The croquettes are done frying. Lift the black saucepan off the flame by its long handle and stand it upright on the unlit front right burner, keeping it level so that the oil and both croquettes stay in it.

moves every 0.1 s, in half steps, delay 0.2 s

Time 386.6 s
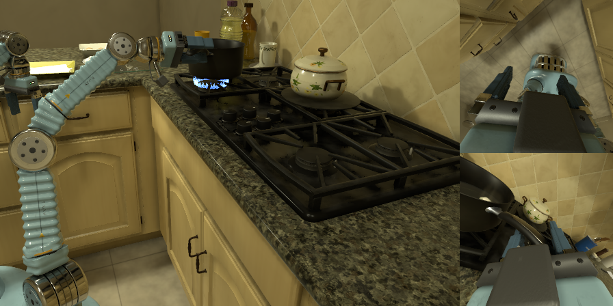C527 R488551505593506537529428438055e389598443 L338614534500600500593500464094e300597477

R519488389516514497500
R521486387518514495500
R521486387516514495500
R521486389514514495500e479500473
R523486391514514495500e485500477
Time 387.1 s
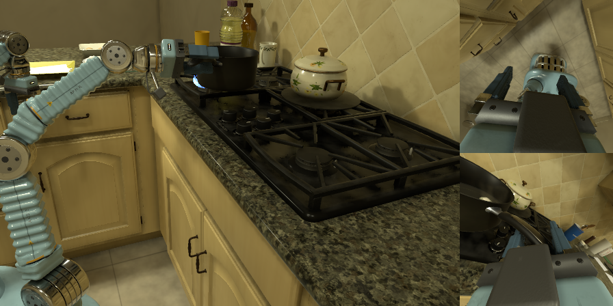C527 R493551477596506527523428435055e382596430 L338614534500600500593500464094e300597477

R525484393516514493500e489500477
R527484393516512493500e493498476
R529484393514512493500e499498478
R529486397514512493500
R533486395514514493500
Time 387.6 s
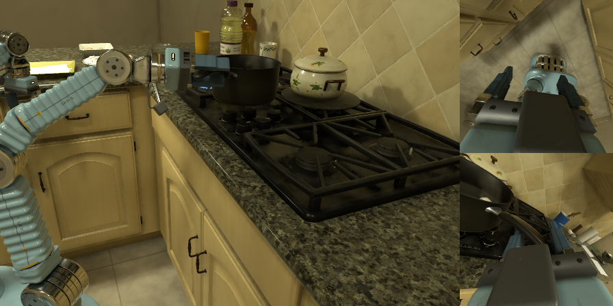C527 R500551449598506517516427433055e381594420 L338614534500600500593500464094e300597477

R535486399514514493500
R534484401514512493500
R537486400514512491500
R538486404514512491500
R538488410514512491500
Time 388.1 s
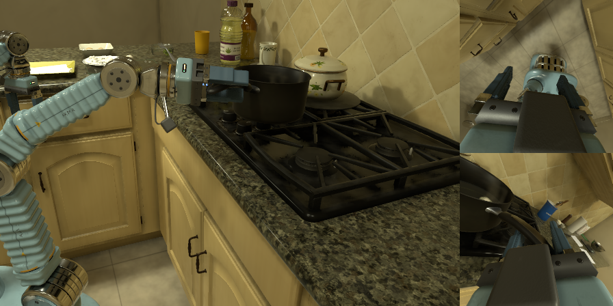C527 R510551422600507506509427432055e386593412 L338614534500600500593500464094e300597477

R536490416514512491500
R531492425512510491500
R527496435512508491500
R522502447512506491500
R518504459
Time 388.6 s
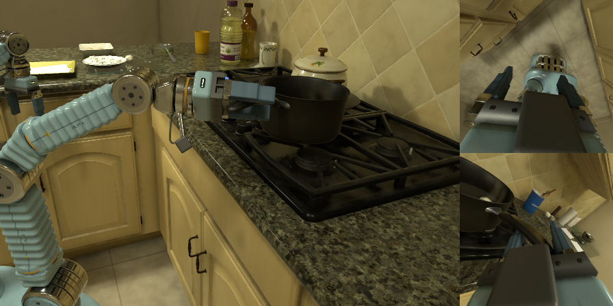C527 R520552400600507495501428431055e394592406 L338614534500600500593500464094e300597477

R511508468512502491500
R505510478
R503512486512502491500
R498510494
R496508498
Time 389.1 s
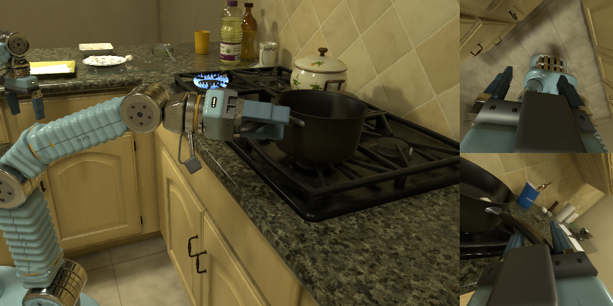C527 R525557391599506491499428431055e397592403 L338614534500600500593500464094e300597477

R496504500513500489500
R500504500
R500502500
hold
R498500498500500498460
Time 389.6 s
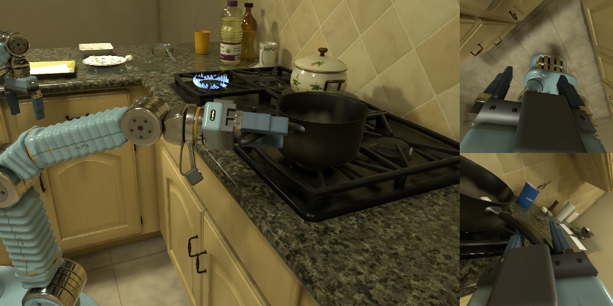C527 R525561391600504491496430429054e394593403 L338614534500600500593500464094e300597477

R500494498500500498490
R500494498504500496490
R500494498506500494490
R500494498508502494490
R500494498508502494490
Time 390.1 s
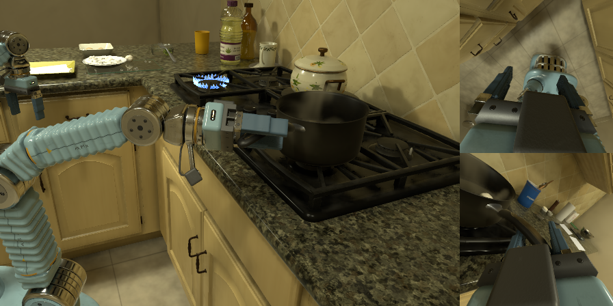C527 R525562391600505492498428431049e394593403 L338614534500600500593500464094e300597477

hold
R500492498506500494500
hold
hold
hold
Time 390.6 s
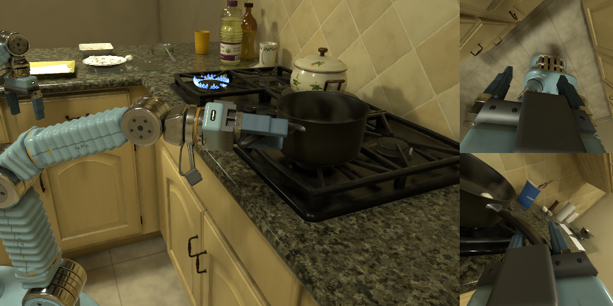C527 R525562391600505491498428431049e394593403 L338614534500600500593500464094e300597477

R498492498500500500500
hold
R498494498504500496490
R498496498506500494490
R498494498506502496490
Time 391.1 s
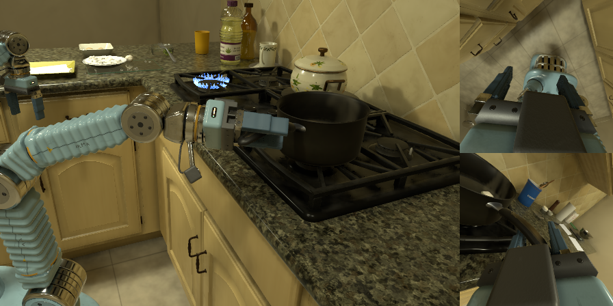C527 R525561391599507492499426433047e395593402 L338614534500600500593500464094e300597477

hold
R498496498506500494540
R498498498506500494540
R500498498506500496540
R500500498504502498531
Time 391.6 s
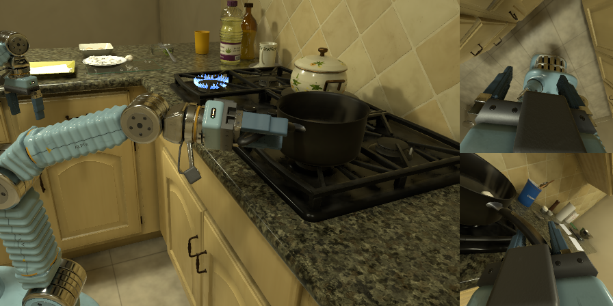C527 R524561391600506492499427432056e395593402 L338614534500600500593500464094e300597477

hold
hold
R496496498
R482496499506500496500
R464494500506500494500
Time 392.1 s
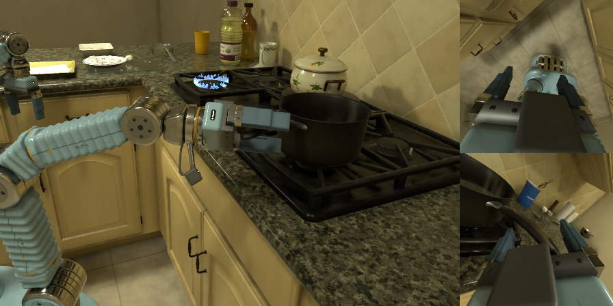C527 R525562391599505491497428431094e395593403 L338614534500600500593500464094e300597477

R436494503
R418492504
R408490506
R410492506
R422494505
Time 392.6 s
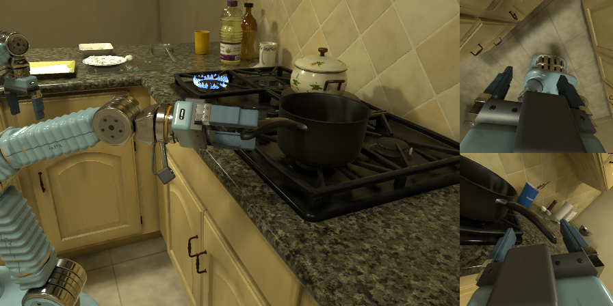C527 R510561392600502491495430429094e383594404 L338614534500600500593500464094e300597477

R438494503
R456496502
R470496501
R486496499
hold
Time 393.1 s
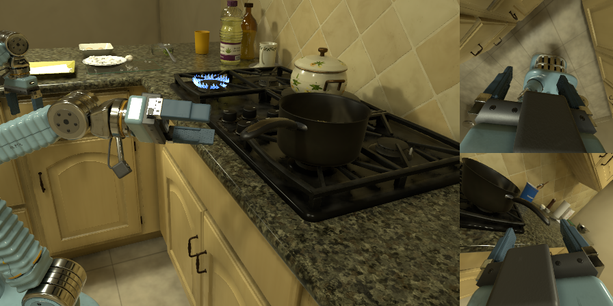C527 R493560393600503491495430429094e367599405 L338614534500600500593500464094e300597477

hold
hold
hold
hold
hold
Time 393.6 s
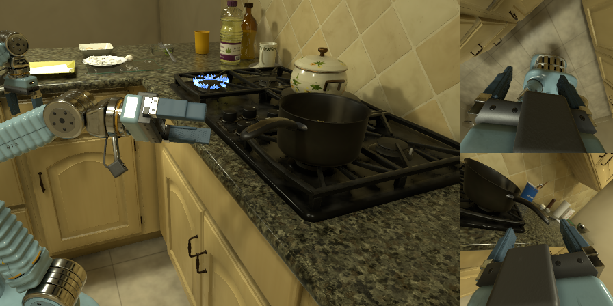C527 R492559394600503491496430429094e366599405 L338614534500600500593500464094e300597477

hold
hold
hold
hold
hold
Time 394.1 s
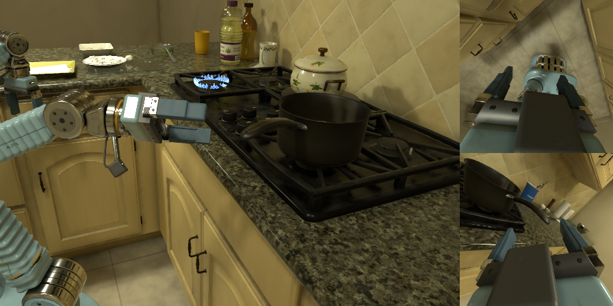C527 R493560394600503491496430429094e366599405 L338614534500600500593500464094e300597477

hold
hold
hold
hold
hold
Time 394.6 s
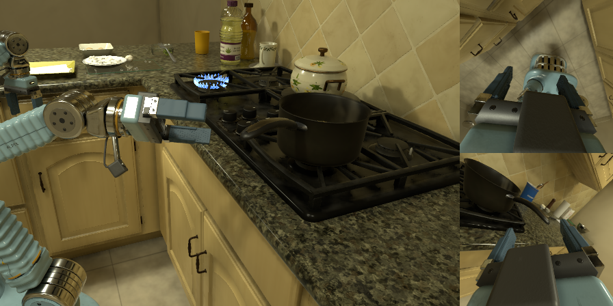C527 R493560394600503491496430429094e366599405 L338614534500600500593500464094e300597477

done
